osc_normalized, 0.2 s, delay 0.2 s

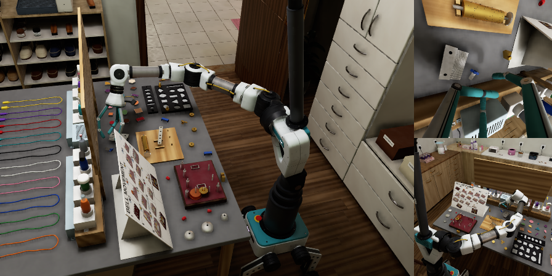R 792 -325 84, 24 44 -87, 42 76 50, 54, tips 0 32 172, 28 16 200, -30 18 200. Base. Camera 758 982 1228, -23 -71 -67, -96 26 6

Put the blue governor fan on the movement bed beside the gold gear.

[0.012, 0.001, -0.090, 0.000, 0.000, 0.000, 0.31, 0.000, 0.021, -0.019, 0.000, 0.000, 0.000, 0.000, 0.000, 0.000, 0.000, 0.000, 0.000]
